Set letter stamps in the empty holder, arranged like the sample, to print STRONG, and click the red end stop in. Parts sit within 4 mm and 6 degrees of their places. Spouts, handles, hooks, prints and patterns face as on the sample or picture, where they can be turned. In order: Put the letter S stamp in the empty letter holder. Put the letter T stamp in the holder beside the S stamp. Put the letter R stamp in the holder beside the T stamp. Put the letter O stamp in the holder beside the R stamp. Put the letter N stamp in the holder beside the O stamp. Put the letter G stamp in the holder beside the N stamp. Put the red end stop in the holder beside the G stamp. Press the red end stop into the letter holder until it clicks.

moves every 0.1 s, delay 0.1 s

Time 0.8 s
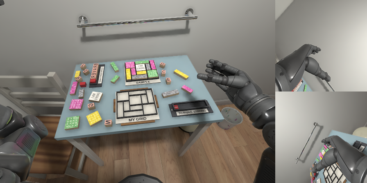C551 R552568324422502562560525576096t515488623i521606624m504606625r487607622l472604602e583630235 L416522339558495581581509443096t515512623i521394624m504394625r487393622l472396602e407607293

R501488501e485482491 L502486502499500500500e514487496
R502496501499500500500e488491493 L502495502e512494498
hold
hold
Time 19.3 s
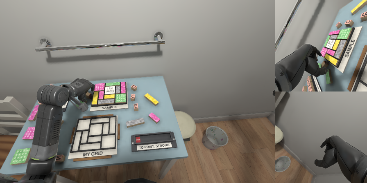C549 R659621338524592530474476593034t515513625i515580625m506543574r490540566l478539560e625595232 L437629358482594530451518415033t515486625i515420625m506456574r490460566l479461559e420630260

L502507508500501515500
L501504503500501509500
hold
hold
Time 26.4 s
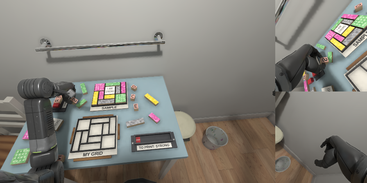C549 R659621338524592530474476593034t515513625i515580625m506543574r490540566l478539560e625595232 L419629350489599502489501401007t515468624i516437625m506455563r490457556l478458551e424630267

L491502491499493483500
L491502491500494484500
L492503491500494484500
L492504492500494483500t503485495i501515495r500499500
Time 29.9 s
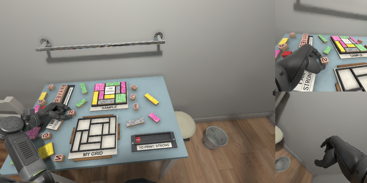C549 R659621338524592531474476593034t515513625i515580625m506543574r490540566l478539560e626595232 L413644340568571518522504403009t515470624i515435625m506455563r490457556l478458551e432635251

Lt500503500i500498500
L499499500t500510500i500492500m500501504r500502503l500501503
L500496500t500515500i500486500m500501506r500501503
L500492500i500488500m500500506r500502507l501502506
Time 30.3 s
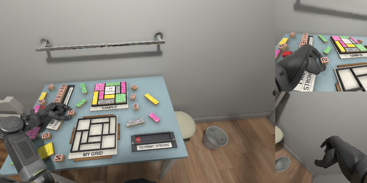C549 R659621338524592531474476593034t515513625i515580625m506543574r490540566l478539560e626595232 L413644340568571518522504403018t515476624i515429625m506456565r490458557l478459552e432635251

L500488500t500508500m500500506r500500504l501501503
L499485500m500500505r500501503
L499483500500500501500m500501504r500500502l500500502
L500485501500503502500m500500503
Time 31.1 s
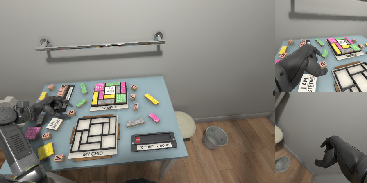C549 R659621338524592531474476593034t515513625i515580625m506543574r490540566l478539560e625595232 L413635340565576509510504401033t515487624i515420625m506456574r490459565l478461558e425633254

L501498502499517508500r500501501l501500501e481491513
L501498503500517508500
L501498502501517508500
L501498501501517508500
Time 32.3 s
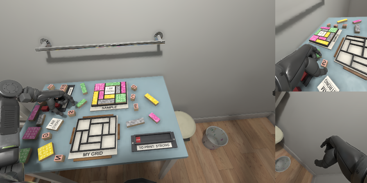C549 R659621338524592530474476593034t515513625i515580625m506543574r490540566l478539560e626595232 L414635340530593480443501418033t515487624i515420625m506456574r490460566l479461560e400619263

L502499500505516506500
L503499500505516506500
L503499500506517506500e489489503
L502498500506517506500e484486501
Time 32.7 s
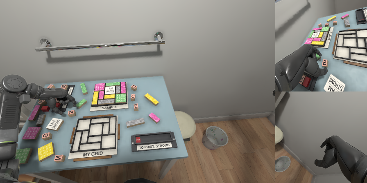C549 R659621338524592530474476593034t515513625i515580625m506543574r490540566l478539560e626595232 L415635341515597481424499436033t515487624i515420625m506456574r490460566l479461560e397616265

L501499499506516505500
L502499499507516505500
L502499499507516504500
L502499499507516504500
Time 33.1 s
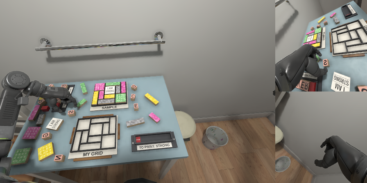C549 R659620337524592530474476593034t515513625i515580625m506543574r490540566l478539560e626594232 L415634341504599489411498455033t515487624i515420625m506456574r490460566l479461560e392611266

L501500499507516504500
L501499499506513503500
L501499499505510502500
hold
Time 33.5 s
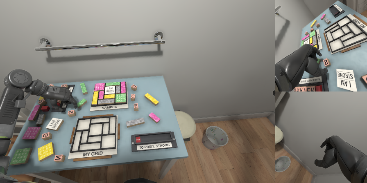C549 R659620337524592530474476593034t515513625i515580625m506543574r490540566l478539560e626594232 L415634341498600497404497473033t515487624i515420625m506456574r490460566l479461560e391609267

L500499500501502500500
hold
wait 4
L501500499
hold
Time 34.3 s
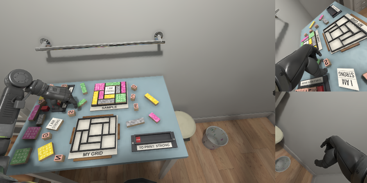C549 R659620337524592530474476593034t515513625i515580625m506543574r490540566l478539560e626594232 L415634341497600500403497478033t515487624i515420625m506456574r490460566l479461560e391609267

hold
hold
L500506499i500501500
L500513499500500499500t500495500i500505500m500500499r500500499l500500499
L500516498500500498500t500498500i500502500m500500499r500499500l500501500
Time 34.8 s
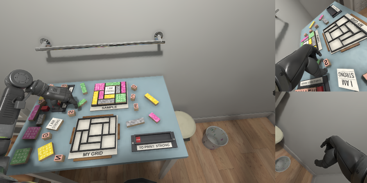C549 R659620337524592530474476593034t515513625i515580625m506543574r490540566l478539560e626594232 L416635341497600500403497477033t515487624i515420625m506456574r490460566l479461560e391610267

L499515499t500497500i500503500r500499500
L499511499501500498500t501490499i501509499m500500498r500500498l500500499
L500508499t500499500i500502500m500500501r500501500l500499500
Lt501493499i501507499m500500499r500500499l500499499
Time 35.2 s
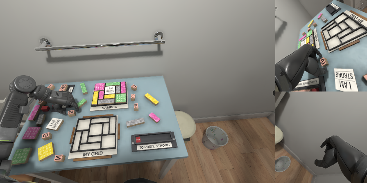C549 R659620337524592530474476593034t515513625i515580625m506543574r490540566l478539560e626594232 L416641340499600500403499478026t515482624i515425625m506456573r490459566l479461559e393612265

L500501500t499504501i499496501m500500502r500500501l500500501
Lm500500501r500500501
hold
Lt500497500i500503500l501500500
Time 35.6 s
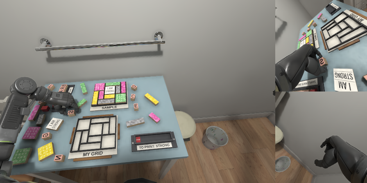C549 R659620337524592530474476593034t515513625i515580625m506543574r490540566l478539560e626594232 L416643340500600500403500478025t515481625i515426626m506457574r490460566l478461559e393612264

Lt500493500i500510500
Li500506500
Lt500494500i500506500
Lt500495500i500505500
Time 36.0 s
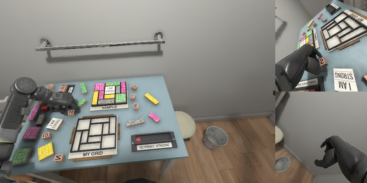C549 R659620337524592530474476593034t515513625i515580625m506543574r490540566l478539560e626594232 L416643340500600500403500478017t515476625i515432626m506457574r490460566l479461560e393612264

Lt500497500i500503500
Lt500493498i501508498m500500499r500500499l500500499
Lt501487496i502514495m500500497r500500497l500500497
L500498500t501485496i502515495
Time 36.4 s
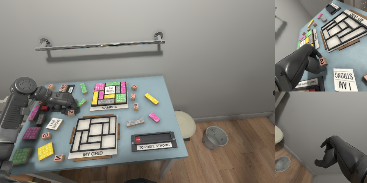C549 R659620337524592530474476593034t515513625i515580625m506543574r490540566l478539560e626594232 L416643340500600500403500478014t515474625i515433626m506457574r490460566l479461559e393612265

L500493500t501484495i502515495m500500497r500500497
L500485500t502483495i503515495m500500497r500500497l501499498
L502476500i503516495m500500497l501499498
L507470500m500500497r500500497l501499498
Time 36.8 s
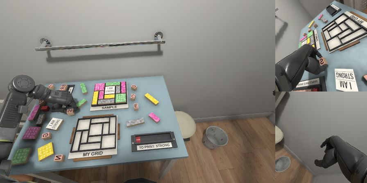C549 R659620337524592530474476593034t515513625i515580625m506543574r490540566l478539560e626594232 L416639340500600500403500478013t515474624i516434625m507456570r490460562l479460556e392611265

L524472501502496500500m500500497r500500497l500500498
L541479502504492500500m500500497l500500498
L553487501506488499500m500500497r500499497l500500498
L555493500508484498500e524523491
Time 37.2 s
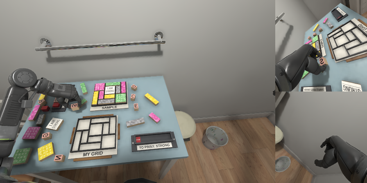C549 R659620337524592530474476593034t515513625i515580625m506543574r490540566l478539560e626594232 L428629341500600504404501470013t515474624i516434625m507456566r490460559l479460553e393611267

L556498498509483497500m500499497l500499498e529527487
L556499496509483495500
L556500494507483494500r499499499
L556500492506483493500e538525487
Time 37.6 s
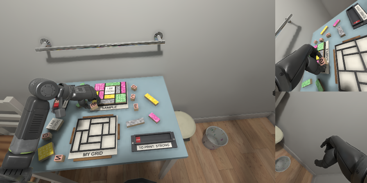C549 R659621338524592530474476593034t515513625i515580625m506543574r490540566l478539560e626595232 L451628341502599516415510449014t515474624i516434625m507455563r490459557l478459551e403621263

L555500490504483493500e543524486
L555500489503483492500r500498499l500499500e548523485
L554499487502482492500e552520484
L554500485500482492500e547515485
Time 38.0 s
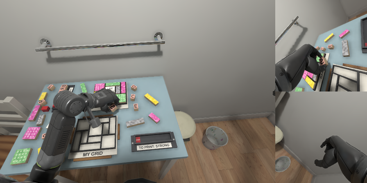C549 R659621338524592530474476593034t515513625i515580625m506543574r490540566l478539560e625594232 L474628337507597522431521431014t515474624i516434625m507455563r490458556l478458551e420631257

L552499483498482492500e533508492
L551499481497482492500e524504499
L550500479496482493500e524503505
L550499478495482494500e528502510
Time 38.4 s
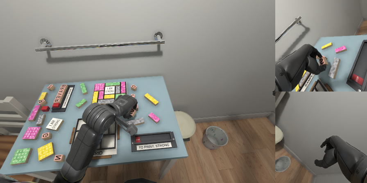C549 R659621338524592530474476593034t515513625i515580625m506543574r490540566l478539560e625595232 L494628330512597522451525417014t515474624i516434625m507455563r490457556l478458551e435635254

L550499476495483496500e532500514
L549500473495482497500e536498518
L546501472495482499500e540497515
L543503472496482501500e543494515
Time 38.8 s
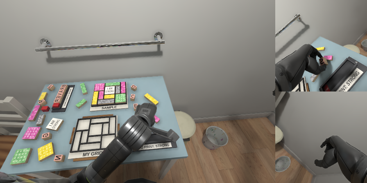C549 R659621338524592530474476593034t515513625i515580625m506543574r490540566l478539560e625594232 L517628319512598518478521405014t515474624i516434625m507455563r490457556l478458551e448636259

L537505475497483503500e540492516
L528508480499483505500e533491517
L518509487500486505500e525491516
L510508493500489504500e517492513
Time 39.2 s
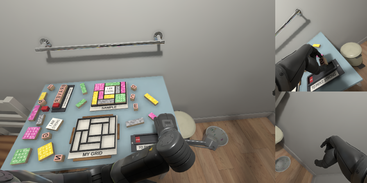C549 R659621338524592530474476593034t515513625i515580625m506543574r490540566l478539560e625595232 L531631309503598518502518402014t515474624i516434625m507455563r490457556l478458551e463633265

L503505497499494502500e508496508
hold
hold
hold
Lt503483495
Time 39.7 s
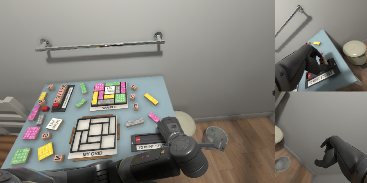C549 R658621338524592530474476593034t515513625i515580625m506543574r490540566l478539560e625595232 L532633308499598517509517402014t515474624i516434625m507455563r490457556l478458551e468631268

hold
L499500500
hold
hold
L498499500
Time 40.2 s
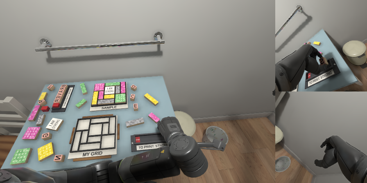C549 R659621338524592530474476593034t515513625i515580625m506543574r490540566l478539560e625595232 L532633308499599517509517402014t516473624i516434625m507455563r490457556l478458551e468631268

hold
L499500500
L499505500501500501500
L498510500501500502500e494500505
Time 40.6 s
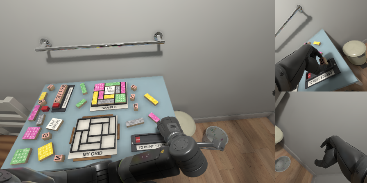C549 R659621338524592530474476593034t515513625i515580625m506543574r490540566l478539560e625595232 L532633308499599517509517402014t516473624i516434625m507455563r490457556l478458551e467631268

L497511500e493499508
L498509500e494499508
L499507500e496499507
L500504500e498498507
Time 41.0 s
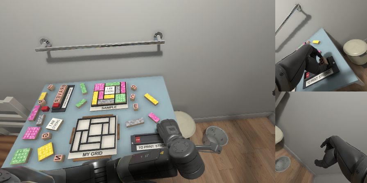C549 R659621338524592530474476593034t515513625i515580625m506543574r490540566l478539560e625595232 L532638308497598518508518402014t517473624i516434625m507455563r490457556l478458551e465631271

L500501499499501500500
L499501498497501500500
L498502500492500499500
L499502503487500499500t501484495
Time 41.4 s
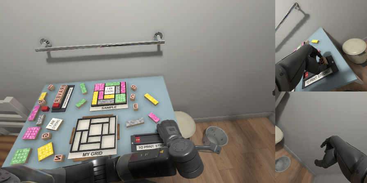C549 R659621338524592530474476593034t515513625i515580625m506543574r490540566l478539560e625595232 L532639308497599515507515401013t516473624i516434625m507455563r490457556l478458551e464631272

L500503504488500499500
L501503503492500499500
L502502501
L502500501e503498503
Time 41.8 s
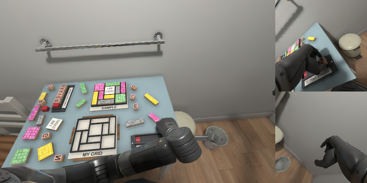C549 R659621338524592530474476593034t515513625i515580625m506543574r490540566l478539560e625595232 L532641309498600501508501400014t516473624i516434625m507455563r490457556l478458551e466630272

L501499500e502498504
L500499500
hold
hold
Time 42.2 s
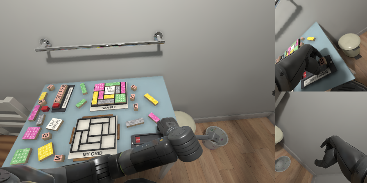C549 R659621338524592530474476593034t515513625i515580625m506543574r490540566l478539560e625595232 L533641309498600501508501400014t516473624i516434625m507455563r490457556l478458551e466630272

L499500500t500492498i501509498
Lt501500500i500501500
Lt500501500i500499500
Lt500501500i500498500
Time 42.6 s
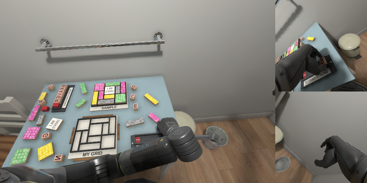C549 R659621338524592530474476593034t515513625i515580625m506543574r490540566l478539560e625595232 L533641309498600501508501400015t516475624i516433625m507455563r490457556l478458551e466630272

Lt500502500i500498500
Lt500502500i500498500
L499498499t500508500i500492500m500501504r500502504l501502502
L499496499t500510500i500489500m500502507l500501503
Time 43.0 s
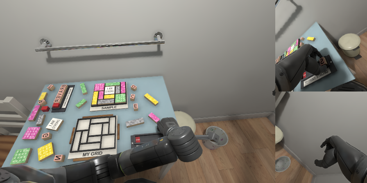C549 R659621338524592530474476593034t515513625i515580625m506543574r490540566l478539560e625595232 L533641309498600501508501400019t516477624i515430625m507455563r490457556l478458551e466630272

L499493500500500498500t499509500m500501509r500502507l501502505
L498490500500500496500l500501503
L496485500501500493500m500499504r500500503
L494480501501500491500m500500502r500500502l500500502
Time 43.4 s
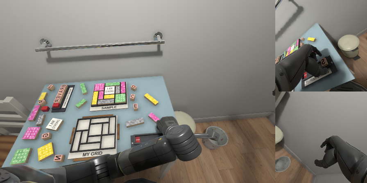C549 R659621338524592530474476593034t515513625i515580625m506543574r490540566l478539560e625595232 L533638309502600501508501400033t515486624i515420625m507457572r490459563l478460556e466630272

L488478504501501494500m500500502r500500502e498503493
L479479507501501499500r500500502e502505485
L467483511501502502500r500500502l500500502e495506485
L457489514501503503500e482505493
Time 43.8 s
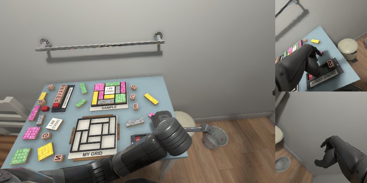C549 R659621338524592530474476593034t515513625i515580625m506543574r490540566l478539560e625595232 L527630311508600502507501400033t515487624i515420625m507457574r490459565l478460558e465631269

L450494518502503504500
L449498519502503504500
L448499519502503504500l501501501
L449499519502503503500
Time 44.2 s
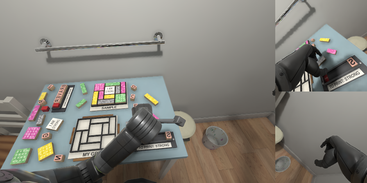C549 R659621338524592531474476593034t515513625i515580625m506543574r490540566l478539560e625595232 L507628318503600504502504400034t515487624i515420625m507457574r490459566l478460559e454633269

L449499519502503503500
L449500519502503503500e455495501
L450499520502503504500e454493500
L450499521502503504500e455490498
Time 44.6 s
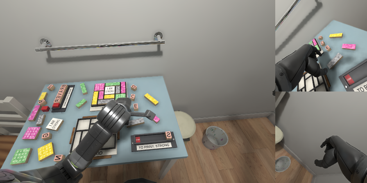C549 R659621338524592530474476593034t515513625i515580625m506543574r490540566l478539560e625595232 L486628327499600507497507400034t515487624i515420625m507457574r490459566l479461560e436633269

L450499521502503503500e457489494
L450500521502503503500e457488492
L450500521502503503500
L450499522503503503500
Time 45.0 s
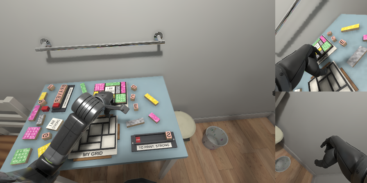C549 R659621338524592530474476593034t515513625i515580625m506543574r490540566l478539560e625595232 L468628335495599509493509401034t515487624i515420625m507457574r490459566l479461560e418628267

L450499522503503503500
L449500523502503503500
L450500523502504503500
L451500523503504503500
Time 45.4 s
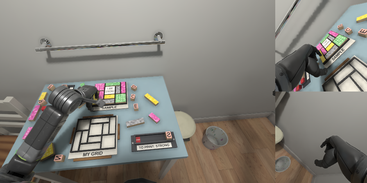C549 R659621338524592531474476593034t515513625i515580625m506543574r490540566l478539560e625595232 L445628345491599513487511402034t515487624i515420625m507457574r490459566l479461560e403621263

L451500523503503504500
L451500523502503504500
L451499524502503503500
L452499524503503503500
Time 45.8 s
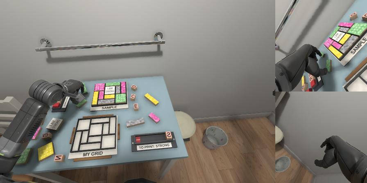C549 R659621338524592531474476593034t515513625i515580625m506543574r490540566l478539560e626595232 L425628355487598516481514403034t515487624i515420625m507457574r490459566l479461560e393614260

L452499524503503503500
L452500524503504503500
L452499525503504503500
L452500525503503503500
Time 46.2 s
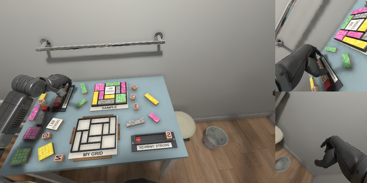C549 R659621338524592531474476593034t515513625i515580625m506543574r490540566l478539560e626595232 L405628366484597520475516404034t515487624i515420625m507457574r490459566l479461560e387607261

L452499526503503503500
L453500525503503503500
L454502525503504503500
L455505525503504503500
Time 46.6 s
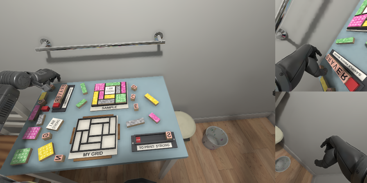C549 R659620338524592530474476593034t515513625i515580625m506543574r490540566l478539560e626595232 L386628377482595525470519406034t515487624i515420625m507457574r490459566l479461560e383600266

L462509521503504503500
L471511516503503503500
L483512509503503503500
L492510505
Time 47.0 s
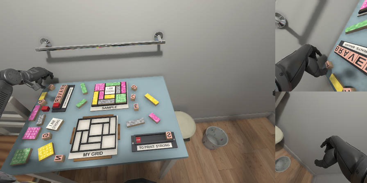C549 R659620338524592530474476593034t515513625i515580625m506543574r490540566l478539560e626595232 L372632384480594529465521409034t515487624i515420625m507457574r490459566l479461560e384596273

L498507501501501502500
hold
hold
hold
